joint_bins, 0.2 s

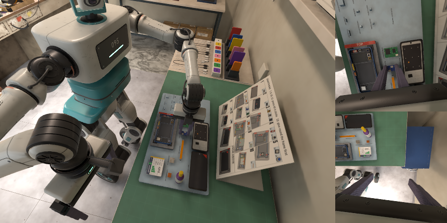R joints 44 83 -19 114 -83 116 -151, 338 -434 1014, 0 0 -100, 0 -100 0, 128. L joints 86 0 -97 67 -91 82 -11, 489 -47 832, 0 0 -100, 98 19 0, 27. Torso joints 333. Base. Camera 530 -505 1505, -18 62 -77, 93 35 6

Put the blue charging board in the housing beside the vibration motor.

128 128 128 128 128 128 128 255 132 125 130 134 130 132 137 49 128 128 128 128
